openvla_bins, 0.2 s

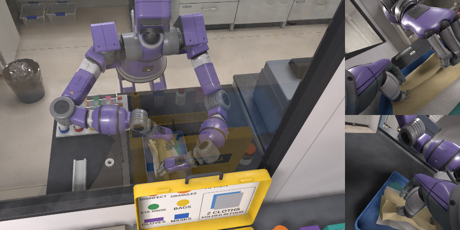R -46 129 1359, -8 65 76, 98 -7 16, 26, tips 15 26 124, 21 68 125, 4 68 125, -12 69 122. L -24 245 1278, -32 64 70, 94 9 34, 27, tips 15 -26 125, 21 -68 125, 4 -68 125, -13 -69 122. Base. Camera 1169, 5 -64 -76

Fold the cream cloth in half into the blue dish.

128 129 129 127 126 130 69 128 128 128 128 128 128 128 128 128 128 128 128 128 127 127 128 128 128 72 128 128 128 128 128 128 128 128 128 128 128 128 128 128 128
